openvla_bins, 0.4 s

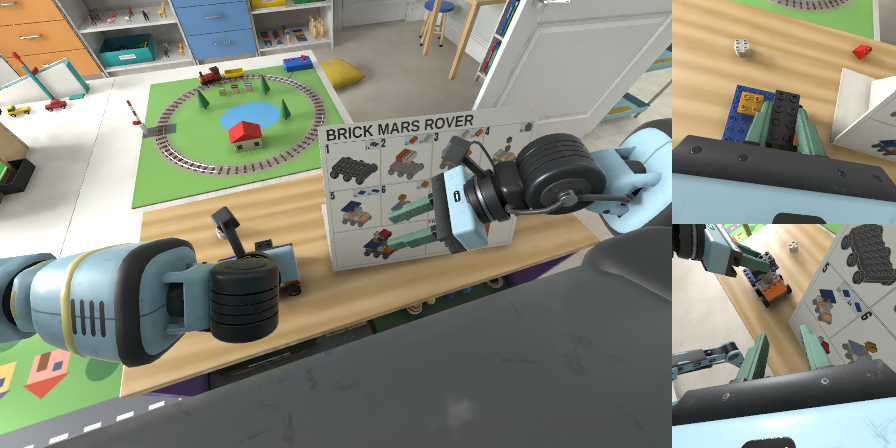R 99 9 433, -73 32 61, 13 -81 57, 41. L -130 57 488, -16 -10 98, 97 -22 14, 31. Base. Camera 546, 0 -57 -82

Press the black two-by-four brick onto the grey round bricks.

128 128 128 128 128 128 96 129 119 115 130 128 128 1 128 128 128
